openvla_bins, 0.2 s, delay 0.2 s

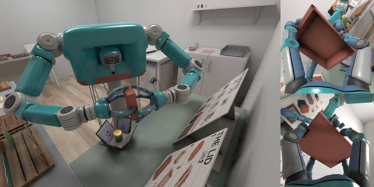R -47 33 503, 94 -25 22, -9 -83 -55, 114, tips 0 -64 123, 47 0 123, 0 64 123, -50 0 123. L -23 47 512, -95 21 -23, -31 -47 83, 85, tips 0 53 123, 85 0 117, 0 -45 123, -87 0 116. Base. Camera 508, -5 -85 -52

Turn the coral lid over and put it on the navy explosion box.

128 128 128 128 128 128 202 128 128 128 128 128 128 128 128 128 128 128 128 128 128 128 128 128 128 216 128 136 128 133 128 124 128 118 128 125 128 125 128 128 128
